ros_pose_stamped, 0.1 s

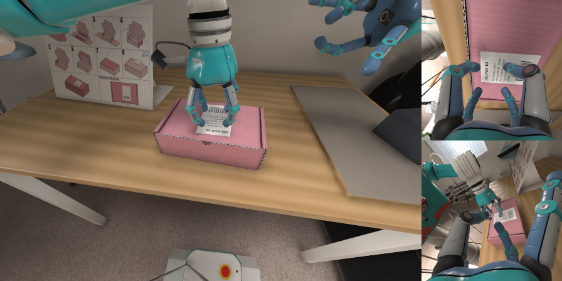R 450 -152 988, -8 97 -21, 33 -17 -93, 17, tips 0 -15 123, 96 0 108, 0 15 123, -94 0 110. L 404 21 852, 0 -7 -100, 72 69 -5, 57, tips 0 35 123, 34 0 123, 0 -35 123, -35 0 123. Base. Head 5 46. Camera 157 7 1026, 69 6 -72, 9 -100 0
right_pose: {position: {x: 0.4504, y: -0.1520, z: 0.9883}, orientation: {x: -0.761, y: -0.157, z: -0.074, w: 0.625}}
right_gripper: {position: 0.0170}
right_thumb: {thumb_x: 0.0000, thumb_y: -0.0150, thumb_z: 0.1230}
right_index: {index_x: 0.0964, index_y: 0.0000, index_z: 0.1084}
right_middle: {middle_x: 0.0000, middle_y: 0.0154, middle_z: 0.1232}
right_ring: {ring_x: -0.0943, ring_y: 0.0000, ring_z: 0.1102}
left_pose: {position: {x: 0.4040, y: 0.0206, z: 0.8517}, orientation: {x: 0.391, y: 0.920, z: -0.033, w: 0.014}}
left_gripper: {position: 0.0566}
left_thumb: {thumb_x: 0.0000, thumb_y: 0.0351, thumb_z: 0.1228}
left_index: {index_x: 0.0344, index_y: 0.0000, index_z: 0.1231}
left_middle: {middle_x: 0.0000, middle_y: -0.0349, middle_z: 0.1227}
left_ring: {ring_x: -0.0349, ring_y: 0.0000, ring_z: 0.1229}
base: {forward: 0.0000, left: 0.0000, turn_left: 0.000}
head: {pan: 0.090, tilt: 0.803}

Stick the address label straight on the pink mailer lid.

right_pose: {position: {x: 0.4502, y: -0.1520, z: 0.9884}, orientation: {x: -0.761, y: -0.157, z: -0.074, w: 0.625}}
right_gripper: {position: 0.0173}
right_thumb: {thumb_x: 0.0000, thumb_y: -0.0151, thumb_z: 0.1230}
right_index: {index_x: 0.0963, index_y: 0.0000, index_z: 0.1084}
right_middle: {middle_x: 0.0000, middle_y: 0.0152, middle_z: 0.1231}
right_ring: {ring_x: -0.0974, ring_y: 0.0000, ring_z: 0.1067}
left_pose: {position: {x: 0.4046, y: 0.0217, z: 0.8384}, orientation: {x: 0.435, y: 0.901, z: -0.003, w: 0.001}}
left_gripper: {position: 0.0567}
left_thumb: {thumb_x: 0.0000, thumb_y: 0.0356, thumb_z: 0.1229}
left_index: {index_x: 0.0348, index_y: 0.0000, index_z: 0.1231}
left_middle: {middle_x: 0.0000, middle_y: -0.0350, middle_z: 0.1226}
left_ring: {ring_x: -0.0350, ring_y: 0.0000, ring_z: 0.1229}
base: {forward: 0.0001, left: 0.0000, turn_left: 0.000}
